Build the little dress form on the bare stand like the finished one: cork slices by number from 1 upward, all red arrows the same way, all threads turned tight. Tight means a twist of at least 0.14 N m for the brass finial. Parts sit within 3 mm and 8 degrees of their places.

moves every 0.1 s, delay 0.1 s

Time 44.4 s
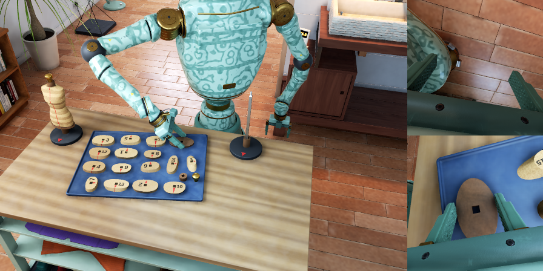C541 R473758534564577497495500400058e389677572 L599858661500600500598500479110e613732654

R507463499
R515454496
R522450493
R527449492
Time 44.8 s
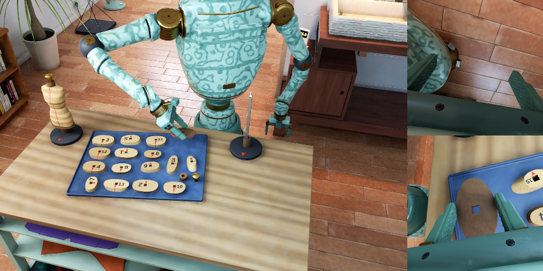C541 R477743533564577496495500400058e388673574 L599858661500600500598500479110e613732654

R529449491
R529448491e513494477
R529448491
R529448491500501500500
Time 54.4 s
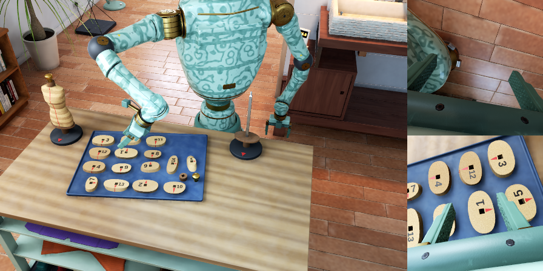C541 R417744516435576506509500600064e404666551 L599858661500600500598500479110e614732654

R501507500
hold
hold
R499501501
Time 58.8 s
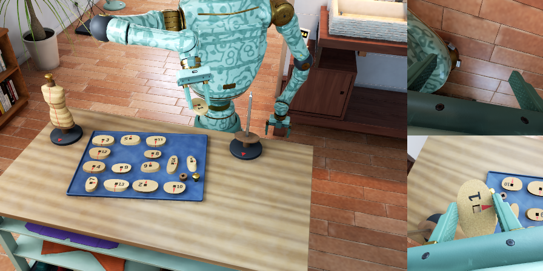C541 R493693507524577440408499462052e409643551 L599858661500600500598500479110e614732654

R533477531500468499500e498496504
R537481531500469499500
R547490526501469500500
R555500521501471500500
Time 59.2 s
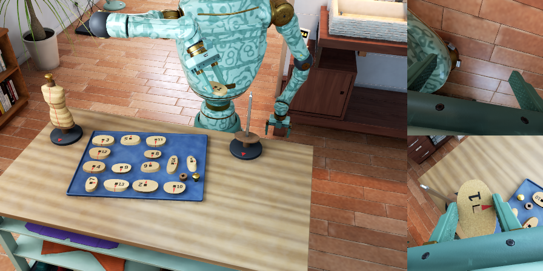C541 R509684520549576458436499423052e409641552 L599858661500600500598500479110e614732654

R557508514501475499500e539497475
R553512508501480499500
R541511504501486499500
R527508502501491499500
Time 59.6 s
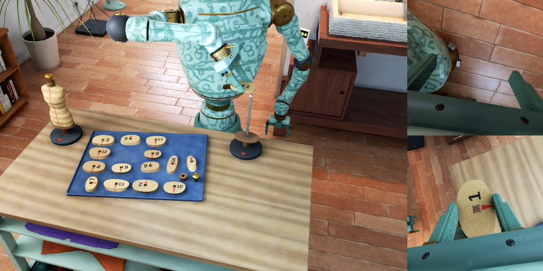C541 R533687526560577478467499406052e425639542 L599858661500600500598500479110e614732654

R513504501
hold
R500500500
R500500500500500500500
R500501500
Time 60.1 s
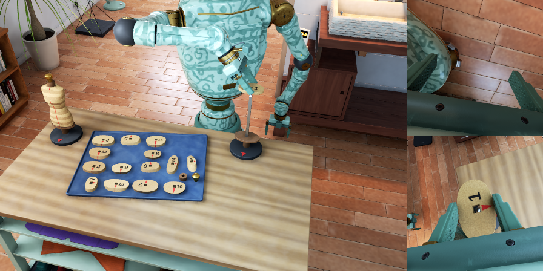C541 R538689526562577482472500404052e432641539 L599858661500600500598500479110e614732654

R500502501
R501504501
R501508501
R500511500
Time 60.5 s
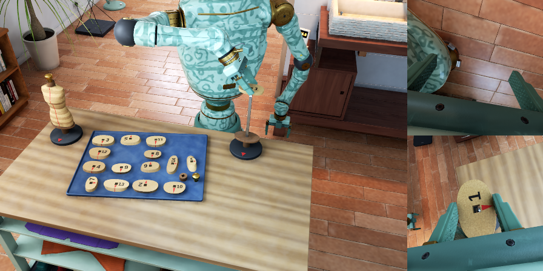C541 R538691526561577482472500404052e432642538 L599858661500600500598500479110e614732654

R500512500
R500514500
R500520501
R500526501
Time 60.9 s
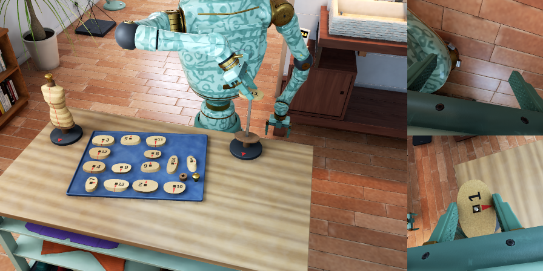C541 R538697526561577482472500404052e433645537 L599858661500600500598500479110e614732654

R500535500
R500543499e504521494
R500547499e504525494
R500548500e505530494
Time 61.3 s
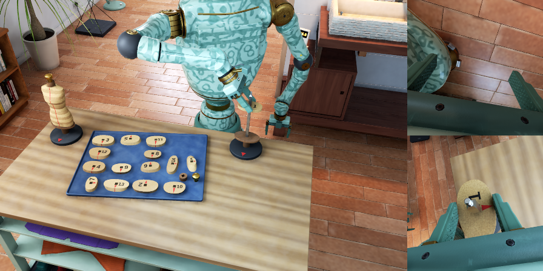C541 R538711526561577482472500404052e434652535 L599858661500600500598500479110e613732654

R500548500e505530495
R500545500
R499537500
R499530500
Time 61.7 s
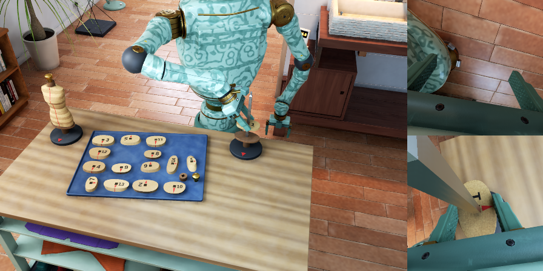C541 R538732526561577482472500404052e436665533 L599858661500600500598500479110e614732654

R499520500
R500512500
R500506500
hold
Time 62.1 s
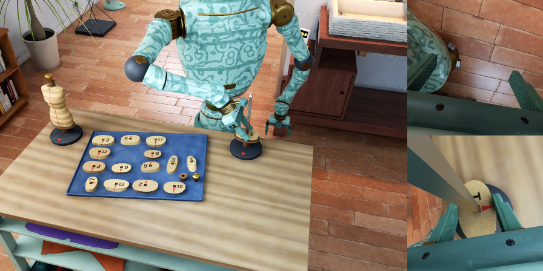C541 R538742526562577482472500404052e437673533 L599858661500600500598500479110e614732654

R499501500
hold
R500500500500500500500
hold
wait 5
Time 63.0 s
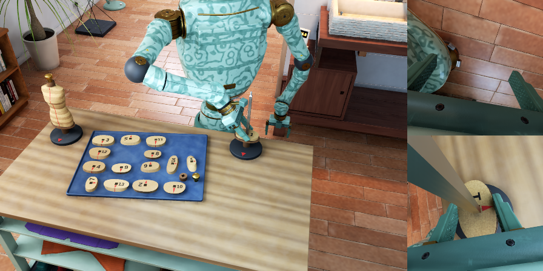C541 R538742526562576482472500404052e437673533 L599858661500600500598500479110e614732654

hold
R500500500500500500512
hold
hold
R500492501
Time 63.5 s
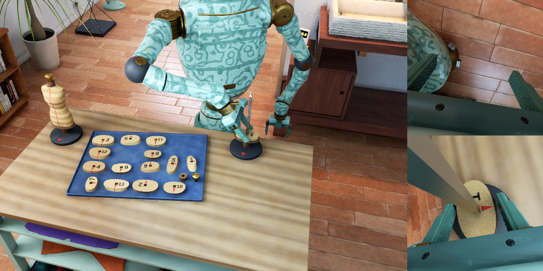C541 R538742526562576482472500404064e437673533 L599858661500600500598500479110e614732654

R499481501
R499466500
R500451500e496465501
R500442501e495459503
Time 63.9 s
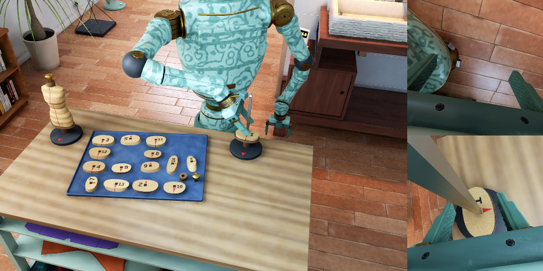C541 R538728526562576482472500404064e435664533 L599858661500600500598500479110e614733654

R500438501e494460506
R500436501e495461508
R500436501
R500436501
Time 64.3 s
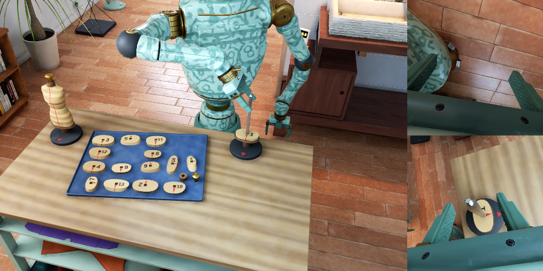C541 R538704526562576482472500404064e433650536 L599858661500600500598500479110e614732654

R500436500
R492447495500507501500
R479466488500518501500
R470482483500527500500e484482515
